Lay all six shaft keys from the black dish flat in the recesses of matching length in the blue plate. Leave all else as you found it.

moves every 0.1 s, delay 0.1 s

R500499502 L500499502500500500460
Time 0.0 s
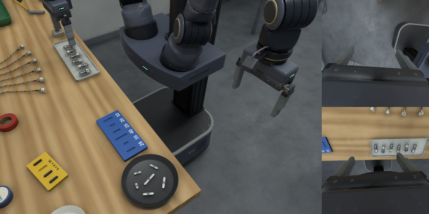C547 R420614429500600500440500580110e442541503 L556614355500600500440500580110e543536430

L494501499501499499460
L485505494502498498460
L473509487503497496500
L463513482504497495460
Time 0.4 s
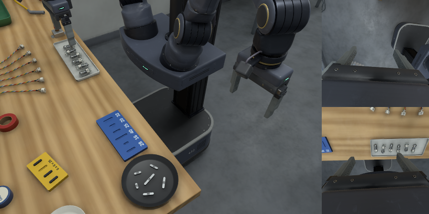C547 R420614429500600500440500580110e442541503 L550616352503600503438499579083e543537426

L457516480506496494460
L455518480506495494460
L454518479506495494460
L455518479506495494471
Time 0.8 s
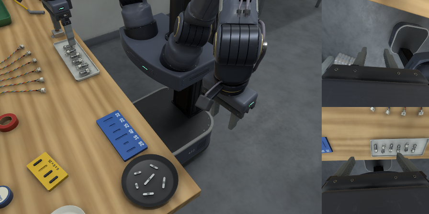C547 R420614429500600500440500580110e442541503 L532623343511599513433498574030e542543409

L455520479506495494500
L456520480505496494500
L455521479505496494500
L456521479505495494500
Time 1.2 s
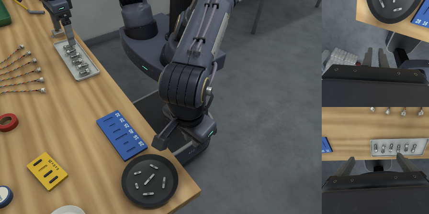C547 R420614429500600500440500580110e442540503 L513632334519596522428498570016e532555390

L457524480506495494500
L458525481506496495500
L463525483504496495500
L468525485503496496500
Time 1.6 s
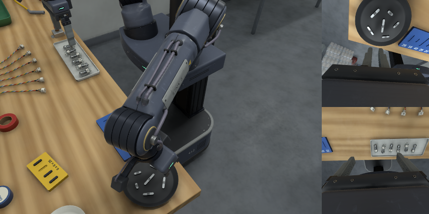C547 R420614429500600500440500580110e442540503 L496642325525591532423499564016e516573375

L478522490502498497500
L488518495502499498500
L496510499
hold
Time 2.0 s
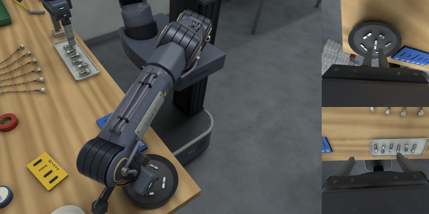C547 R420614429500600500440500580110e442540503 L489650322528589535422500562016e508585371

hold
hold
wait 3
L501498502
L501497503
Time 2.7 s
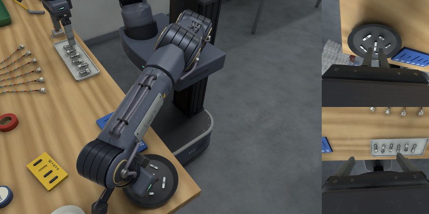C547 R420614429500600500440500580110e442540503 L489650322527590535422500563016e508585371

hold
L500499502
hold
L500500501
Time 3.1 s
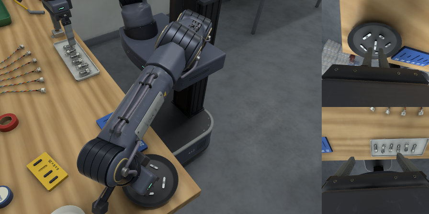C547 R420614429500600500440500580110e442540503 L489650322527590535422500562016e508585371

L500503501
L500507501
L500509501
L500508501
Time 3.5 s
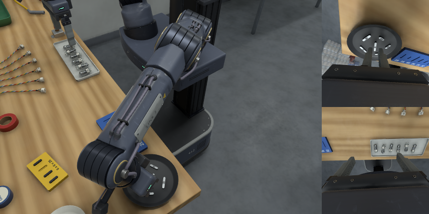C547 R420614429500600500440500580110e442540503 L489652322527590535422500563016e508586371

L500506501
L501505502
L501503502
hold
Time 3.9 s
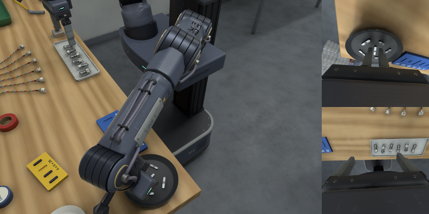C547 R420614429500600500440500580110e442540503 L489655322527590535422500563016e508586370

L500499501499500500485
L500499501
hold
hold
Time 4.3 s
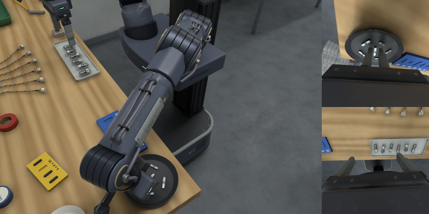C547 R420614429500600500440500580110e442540503 L489656322528590534422500563016e508586370

hold
hold
hold
hold
L499490504500501500500
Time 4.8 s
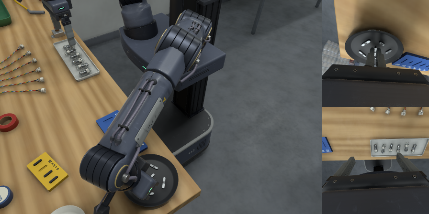C547 R420614429500600500440500580110e442540503 L489656322528590534422500563005e508586370

L495481509500502500500
L487479521500505500500
L479483534500507500500e502472514
L474489542500509500500
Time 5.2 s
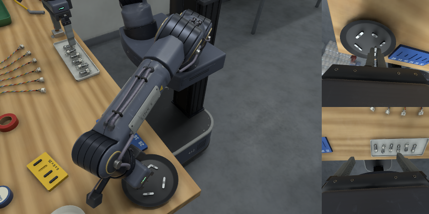C547 R420614429500600500440500580110e442540503 L484649330530590532426500568005e509577375

L473494543500509500500
L472499544501509500500
L473502543500509500500
L476506539500508501500
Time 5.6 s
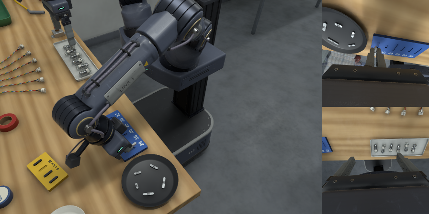C547 R420614429500600500440500580110e442541503 L473648347534590528436501577005e507568381

L481508531500506501500
L488509520501504500500
L494509511
L498506505
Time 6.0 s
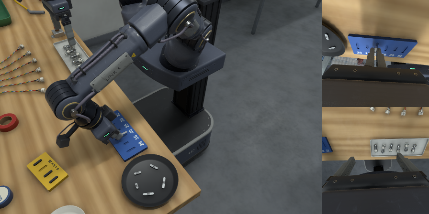C547 R420614429500600500440500580110e442541503 L467652356536590526441500581005e504567383

hold
hold
hold
L500501501499499501500
L501504501
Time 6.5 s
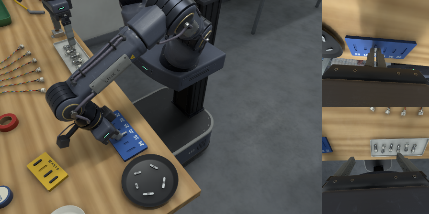C547 R420614429500600500440500580110e442541503 L467653357535590526441500580005e504567383

L501503501500499500500
L500501501
hold
L500500502
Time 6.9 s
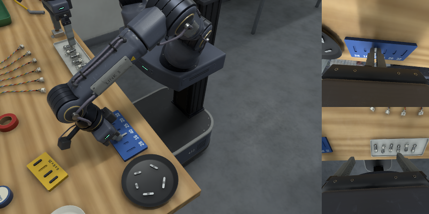C547 R420614429500600500440500580110e442541503 L467654357535590527440500580005e504568382

hold
L500501501
hold
hold
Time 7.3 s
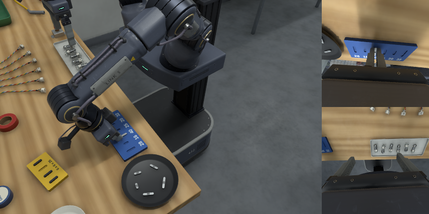C547 R420614429500600500440500580110e442541503 L467655357535590527440500580005e504568382

L501499501499500500510
hold
L501499501500500500500
hold
L500499501
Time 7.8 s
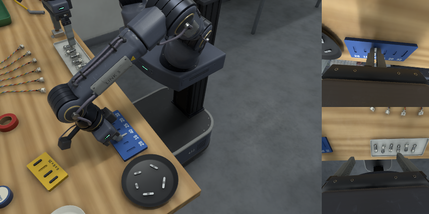C547 R420614429500600500440500580110e442541503 L467655357535590526440500580005e504568382

hold
hold
hold
L503490499500498500500
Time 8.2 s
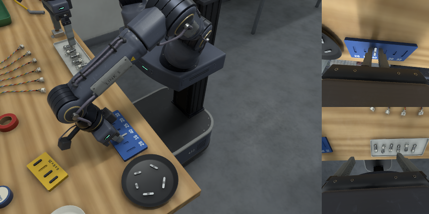C547 R420614429500600500440500580110e442541503 L467655357535590526440500580015e504568382

L507483495500496500500
L514483486500490500500
L521488478500485500500
L526492472500482500500
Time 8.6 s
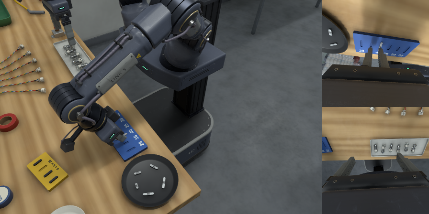C547 R420614429500600500440500580110e442541503 L472649351531590531430500571015e508567382

L526495473500483500500
L526498472500482500500e514512488
L526499472500482500500
L527500472500481500500
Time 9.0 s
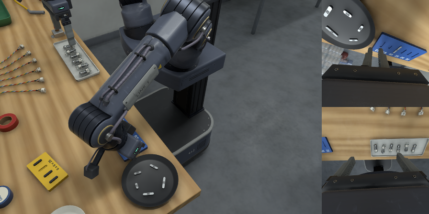C547 R420614429500600500440500580110e442540503 L483648339522590538414500551015e513571377

L526501473499482500500
L526502473499482500500
L525504474500483500500
L523505477500484499500
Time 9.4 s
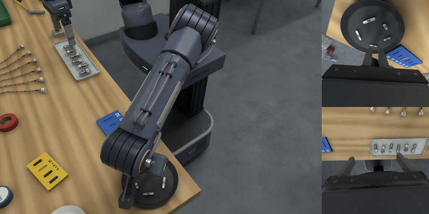C547 R420614429500600500440500580110e442540503 L494649327511590542404500527015e517578372

L519505481500487500500
L513505487499491500500
L508506493500495500500
L504503497500497500500
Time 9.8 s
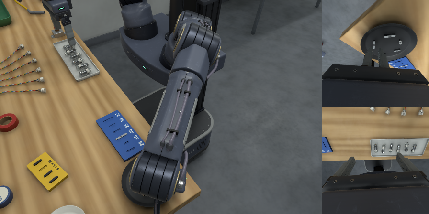C547 R420614429500600500440500580110e442540503 L500652321505590544401500513015e519585369

hold
hold
hold
hold
hold
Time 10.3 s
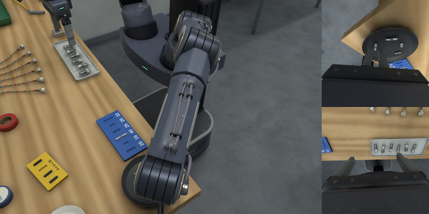C547 R420614429500600500440500580110e442540503 L500652320505590544401500511015e519586369

L500503501
L500507501
L500507501
L500505501
L500503501
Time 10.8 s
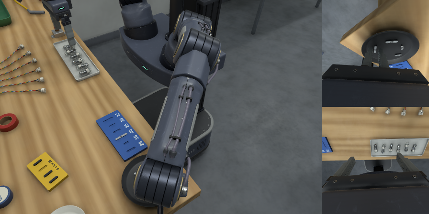C547 R420614429500600500440500580110e442540503 L500655320505590544401500512015e519587368

hold
hold
L500499502499501500485
hold
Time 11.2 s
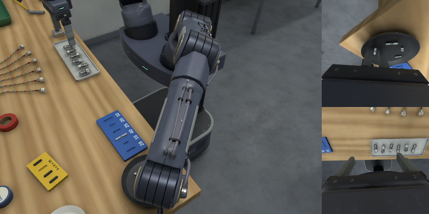C547 R420614429500600500440500580110e442540503 L500656320505590544401500512015e519587368

L500499501500500500500
hold
hold
hold
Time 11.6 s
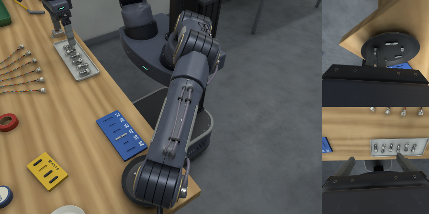C547 R420614429500600500440500580110e442540503 L500656320505590544401500512005e519587368

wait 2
L497490506500502500500
L492481512500504500500
L481479524499510500500
L472484536500515500500
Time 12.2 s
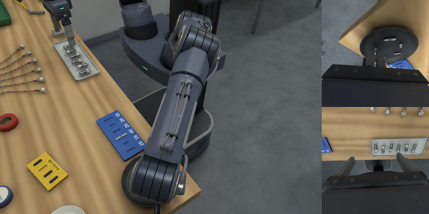C547 R420614429500600500440500580110e442540503 L498652322506590544401500515005e519584370

R500500501 L466489543500518500500
L465493544500518500500
L466496543500518500500e490481514
L466498543500518500500e489486512
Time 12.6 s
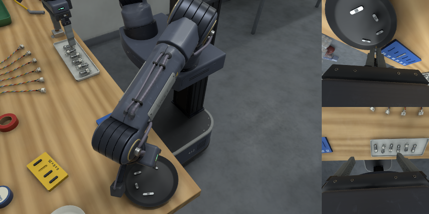C547 R420614429500600500440500580110e442540503 L484648340518590540409500540005e514568379

L464499545500519500500
L465500544500519500500
L465502544500518500500
L466504542500517500500
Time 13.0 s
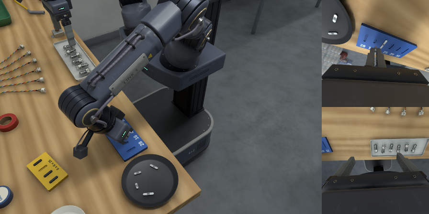C547 R420614429500600500440500580110e442540503 L469648358528590533423500564005e508564384

L470506538500516500500
L474507533501514500500
L483508523501509500500
L491508513500505501500
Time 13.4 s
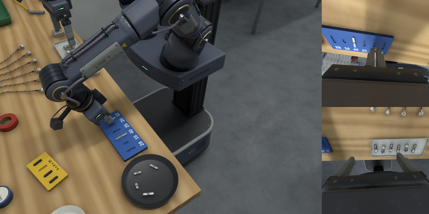C547 R420614429500600500440500580110e442540503 L457651373535590527439500579005e500564387

R501499501 L497505505500502501500
L499502503
hold
L500499501
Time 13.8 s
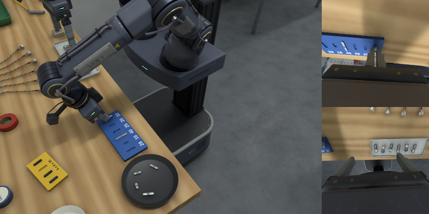C547 R420614429500600500440500580110e442540503 L455653374535590526441500581005e499565387

hold
L501501501
L501504501
hold
L500501500
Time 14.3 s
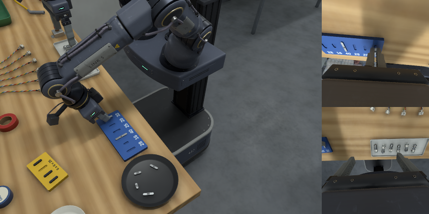C547 R420614429500600500440500580110e442540503 L455654374535590526441500581005e499565387

hold
L500501501
hold
L500501501
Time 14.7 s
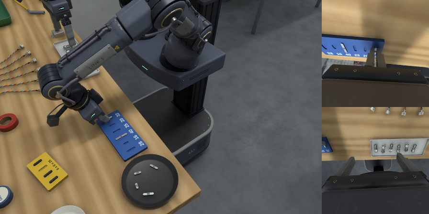C547 R420614429500600500440500580110e442540503 L455655374535590526441500581005e498565386

hold
L501500501
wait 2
L501499501500500500510
hold
L500498501
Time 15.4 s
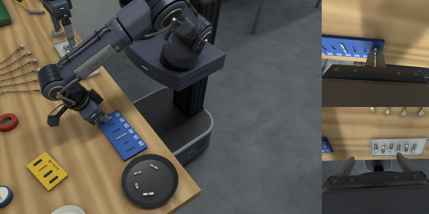C547 R420614429500600500440500580110e442540503 L455655374535590526441500581005e498565386

hold
hold
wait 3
L503491497500501500500
L507484490500503499500
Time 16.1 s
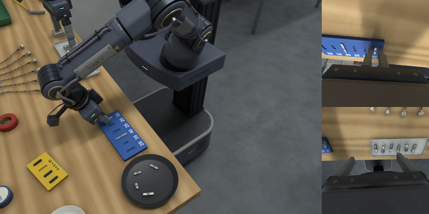C547 R420614429500600500440500580110e442540503 L455654374535590526441500581015e499565387

L515483476500506499500
L522488463500510499500
L527492454500512499500e509509489
L527495453500512498500
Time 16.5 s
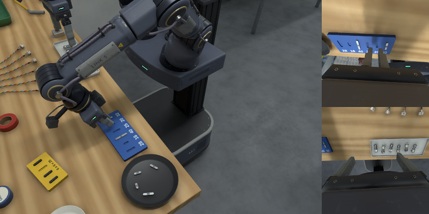C547 R420614429500600500440500580110e442541503 L462648363539589522450500587015e502565385

L528498453500512498500
L527499454500512498500
L528500452500512498500
L528501453500513498500
